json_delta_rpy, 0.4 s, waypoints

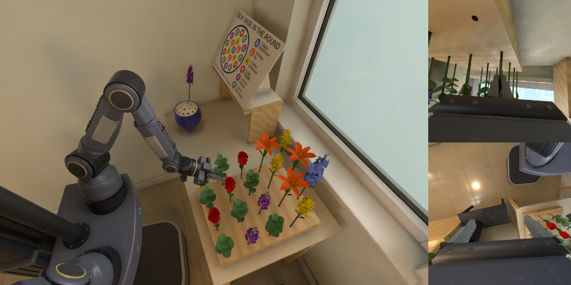R 283 -377 409, 0 0 -100, 0 100 0, 110. L 538 107 65, 83 -23 -50, 27 96 0, 5. Base. Camera 458 -298 806, 8 63 -77, 98 -20 -6

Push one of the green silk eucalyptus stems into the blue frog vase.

{"right": {"position": {"x": -0.3, "y": 0.0, "z": 0.1}, "rotation": {"roll": -0.1, "pitch": 0.0, "yaw": 0.0}}, "left": {"position": {"x": 0.0, "y": 13.3, "z": 38.3}, "rotation": {"roll": -0.4, "pitch": 0.6, "yaw": 2.0}, "grip": 0.00}, "base": {"forward": 0.0, "left": -0.1, "turn_left": 0.0}}
